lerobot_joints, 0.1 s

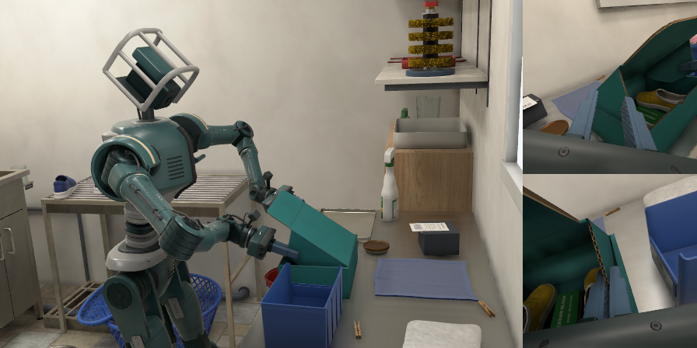R joints 63 37 -105 122 -17 -89 108, 482 -113 1001, 95 -1 -31, -4 -100 -8, 3. L joints 74 73 -122 124 -86 -42 125, 435 180 1049, 78 -63 1, -57 -72 -40, 30. Torso joints 489. Base. Camera 805 -1575 1598, -26 94 -24, 97 25 -6
{"right_j1.pos": 63.4, "right_j2.pos": 37.1, "right_j3.pos": -104.7, "right_j4.pos": 122.3, "right_j5.pos": -16.9, "right_j6.pos": -88.6, "right_j7.pos": 108.0, "right_grip.pos": 2, "left_j1.pos": 73.9, "left_j2.pos": 72.7, "left_j3.pos": -121.7, "left_j4.pos": 123.8, "left_j5.pos": -85.9, "left_j6.pos": -41.7, "left_j7.pos": 124.8, "left_grip.pos": 27, "t1.pos": 489.5, "forward.pos": 0.0, "left.pos": 0.0, "turn_left.pos": 0.0}

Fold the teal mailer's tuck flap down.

{"right_j1.pos": 63.4, "right_j2.pos": 37.1, "right_j3.pos": -104.7, "right_j4.pos": 122.3, "right_j5.pos": -16.7, "right_j6.pos": -88.5, "right_j7.pos": 108.0, "right_grip.pos": 3, "left_j1.pos": 80.7, "left_j2.pos": 74.7, "left_j3.pos": -123.5, "left_j4.pos": 117.8, "left_j5.pos": -116.5, "left_j6.pos": -38.0, "left_j7.pos": 148.1, "left_grip.pos": 27, "t1.pos": 489.4, "forward.pos": 0.0, "left.pos": 0.0, "turn_left.pos": 0.0}
